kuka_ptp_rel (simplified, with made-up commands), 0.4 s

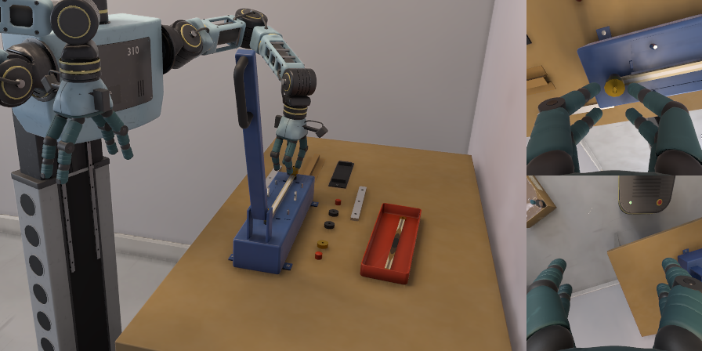R joints -3 120 24 132 -55 84 137, 329 -261 305, 0 0 -100, 0 100 0, 112, tips 19 -66 131, 19 66 131, -19 66 131, -19 -66 131. L joints 33 95 -49 127 -93 78 -50, 322 366 104, -9 -1 -100, 10 -99 0, 31, tips 19 23 131, 19 -24 131, -19 -23 131, -19 23 131. Torso joints 708. Base. Camera 1034 -813 640, -51 77 -38, 82 57 3

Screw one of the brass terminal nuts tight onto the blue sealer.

L: PTP_REL {A1 -0.51, A2 0.19, A3 0.54, A4 -0.03, A5 1.36, A6 -3.97, A7 47.87}
L: GRIP(30.7)
